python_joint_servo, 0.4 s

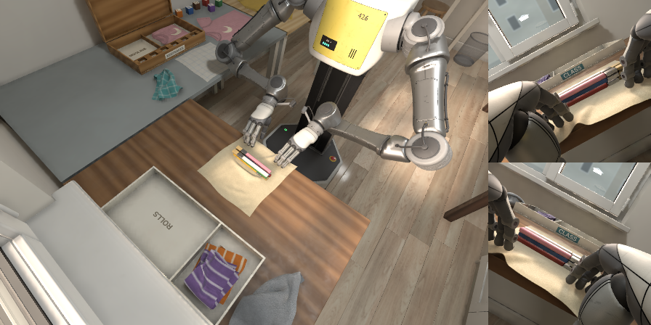R joints 30 39 -76 124 -24 -79 95, 523 -65 -4, 40 17 -90, 92 0 40, 80, tips 11 3 134, 25 98 136, 6 100 135, -11 99 131. L joints 57 45 -106 126 -18 -85 123, 522 67 -3, 39 -17 -90, -92 1 -40, 80, tips 11 -3 134, 25 -98 135, 6 -100 135, -11 -99 131. Torso joints 679. Base. Camera 1082 261 774, -46 -31 -83, -63 77 6
right.servo_j([0.526, 0.688, -1.330, 2.170, -0.415, -1.378, 1.652])
right.gripper.move(0.080)
right.move_thumb(0.011, 0.003, 0.134)
right.move_index(0.025, 0.098, 0.136)
right.move_middle(0.006, 0.100, 0.135)
right.move_ring(-0.011, 0.099, 0.131)
left.servo_j([0.993, 0.783, -1.852, 2.203, -0.318, -1.487, 2.148])
left.gripper.move(0.080)
left.move_thumb(0.011, -0.003, 0.134)
left.move_index(0.025, -0.098, 0.135)
left.move_middle(0.006, -0.100, 0.135)
left.move_ring(-0.011, -0.099, 0.131)
torso.move(0.679)
base.move(0.000, 0.000, 0.000)

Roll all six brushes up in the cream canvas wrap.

right.servo_j([0.511, 0.684, -1.337, 2.191, -0.417, -1.398, 1.647])
right.gripper.move(0.065)
right.move_middle(0.006, 0.088, 0.135)
left.servo_j([0.991, 0.781, -1.870, 2.225, -0.319, -1.509, 2.155])
left.gripper.move(0.065)
left.move_middle(0.006, -0.089, 0.135)
torso.move(0.678)
